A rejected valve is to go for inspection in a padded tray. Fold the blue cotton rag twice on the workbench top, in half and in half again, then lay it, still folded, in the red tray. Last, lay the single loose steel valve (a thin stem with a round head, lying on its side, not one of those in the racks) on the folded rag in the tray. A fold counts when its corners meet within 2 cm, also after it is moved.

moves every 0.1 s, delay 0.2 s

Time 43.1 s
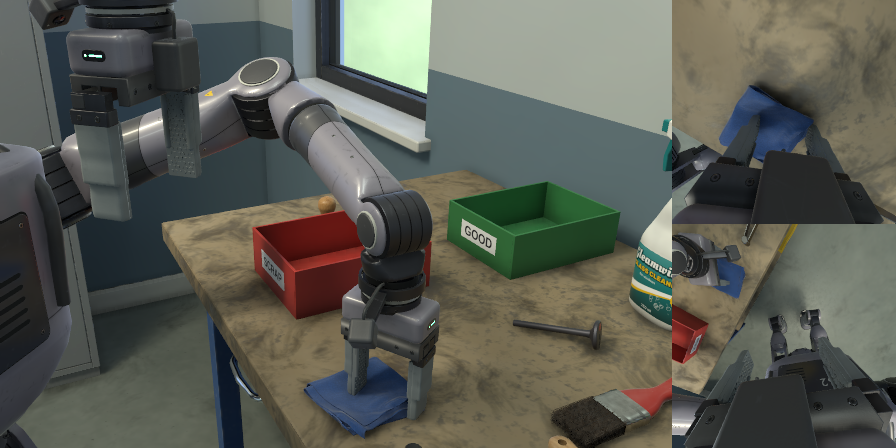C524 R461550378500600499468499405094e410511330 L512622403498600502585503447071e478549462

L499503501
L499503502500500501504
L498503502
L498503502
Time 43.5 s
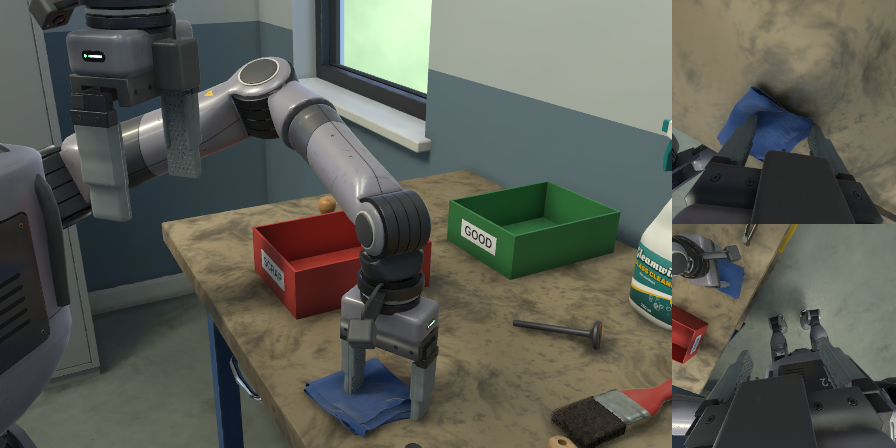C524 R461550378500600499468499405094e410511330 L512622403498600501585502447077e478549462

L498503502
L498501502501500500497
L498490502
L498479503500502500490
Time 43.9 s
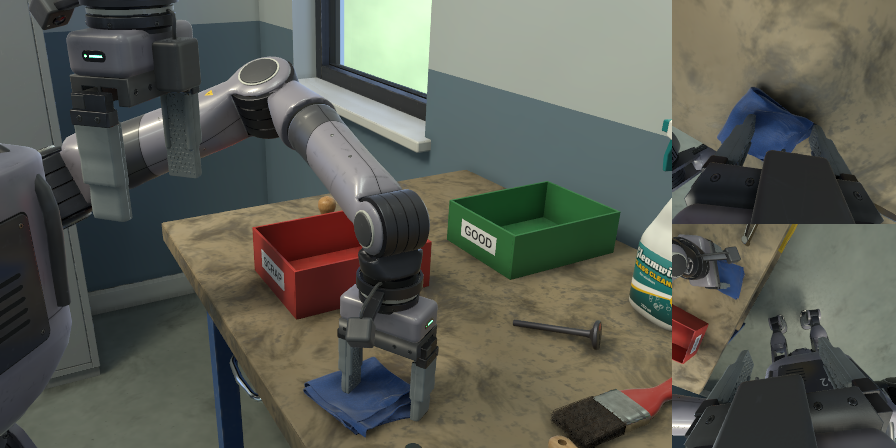C524 R462550377500600499468499405094e410511330 L512622403498600501585502447078e478549463

L494477506498508499490
L489483509498514498474
L488487511497516497500e490493521
L488489511497516497466
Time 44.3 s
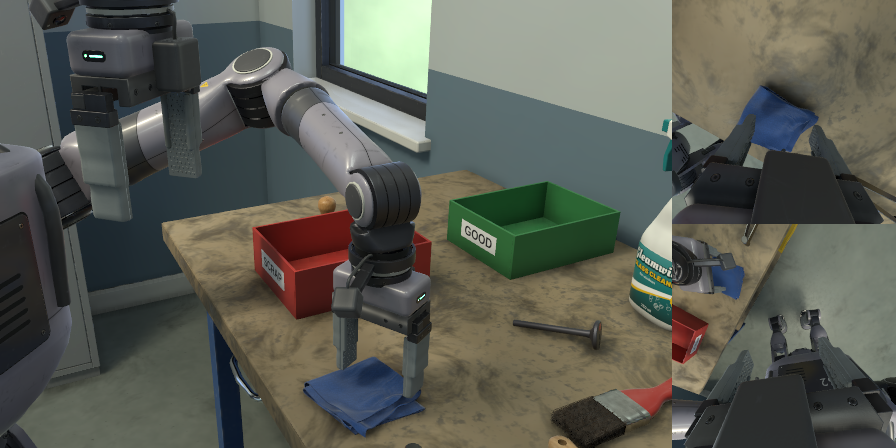C524 R462550378500600499468499405094e410511330 L509614406500600500578500437078e475546468

L489491510498514498500
L491493508498512499481
L495496505499508499500
L497498503500504499500
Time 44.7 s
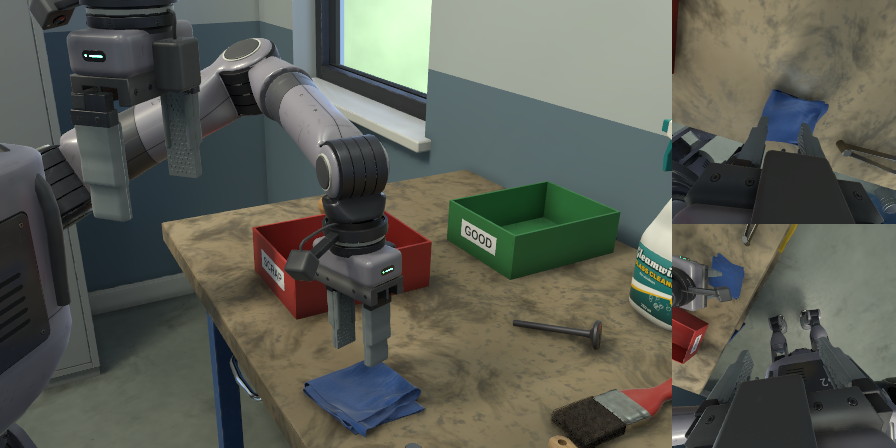C524 R462550378500600499468499405094e410511330 L504609411504600495561494421041e471545477

L498499502500502500500
L499499501500501500500
hold
hold
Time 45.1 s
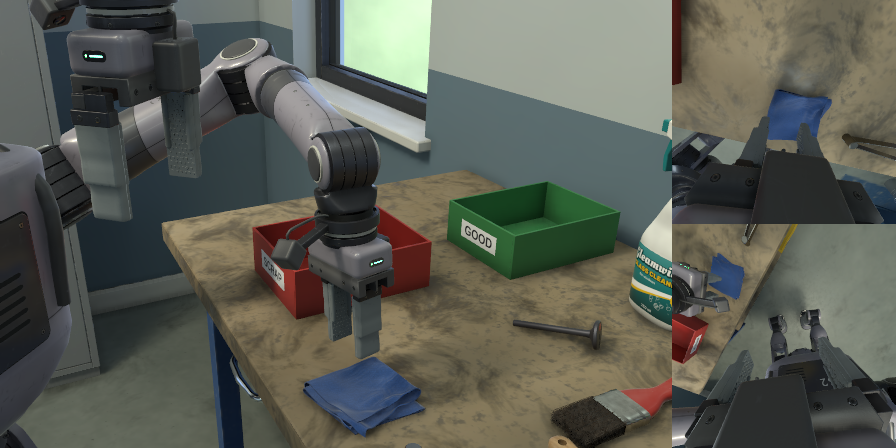C524 R462550378500600499468499405094e410511330 L503609411504600495559493419041e470545479

hold
L502503491501500501495
L503506480503500503488
L505508471505500504500
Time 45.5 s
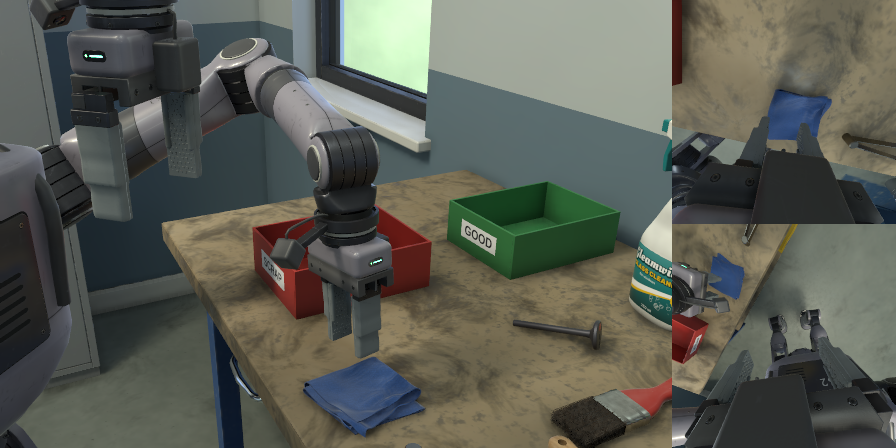C524 R462550378500600499468499405094e410511330 L503609410504600495558494419041e471545477

L506510466506500504482
L506511465506500504500e512501451
L505511468505500503495
L504514479503500502500
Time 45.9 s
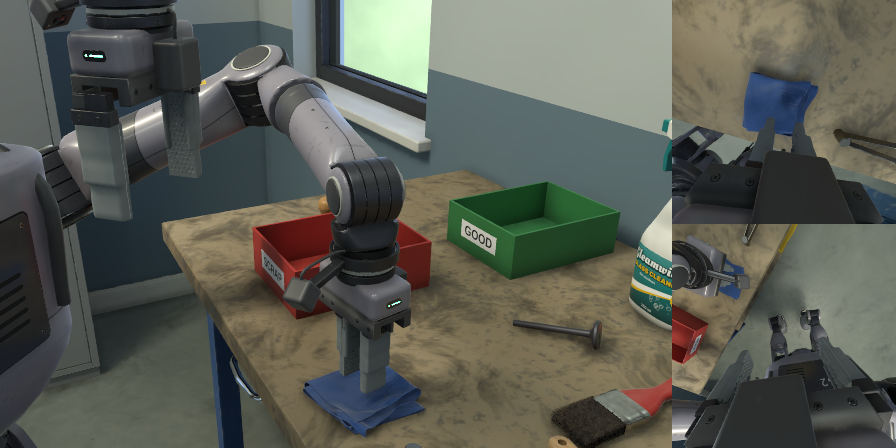C524 R462550378500600499468499405094e410511330 L506613396497600504559505419023e477545457

L502517491501500501500
L501518498
L500515500500500500493
L499509500
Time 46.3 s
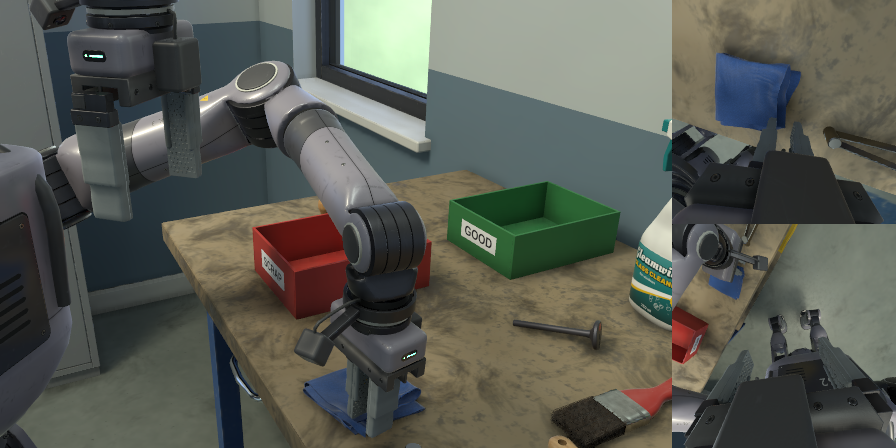C524 R462550378500600499468499405094e410511330 L507620390495600507558509419022e480549449

L499503500500500500494
L499503501
L498503502500501500495
L497503503
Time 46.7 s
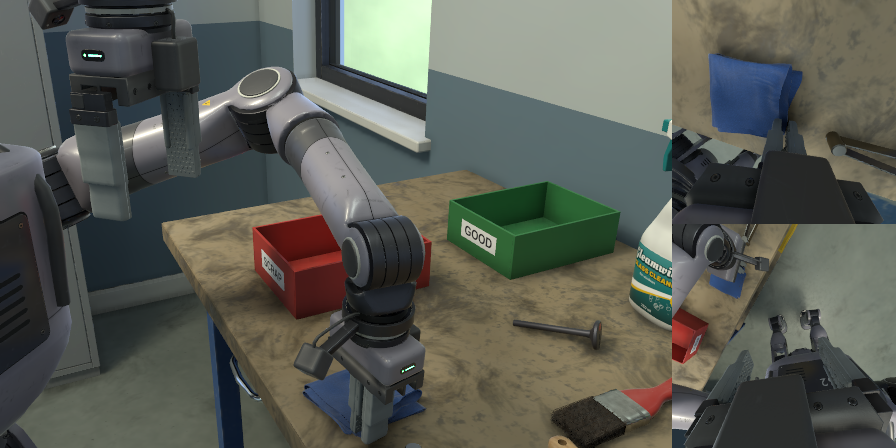C524 R462550378500600499468499405094e410511330 L507622390494600507558509419009e480550449

L497504504500500500500
L497504504
L498503504
hold
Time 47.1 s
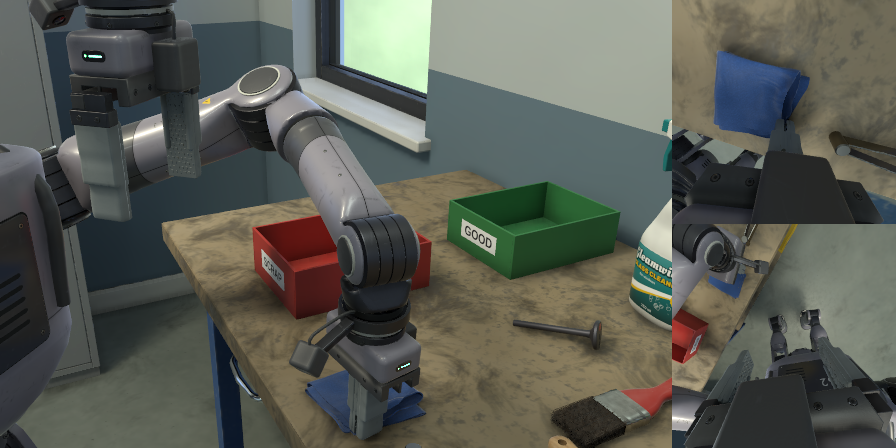C524 R462550378500600499468499405094e410511330 L506622391495600507558509419002e480549451

L499503502500500500511
hold
hold
hold
